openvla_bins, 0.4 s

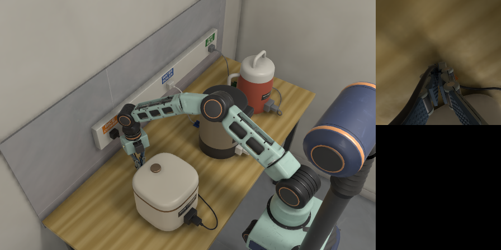R -192 182 1538, 10 78 62, 86 -38 34, 3. Base. Camera 1273, 1 -69 -73

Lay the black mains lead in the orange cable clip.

123 127 131 129 119 117 0 128 128 128
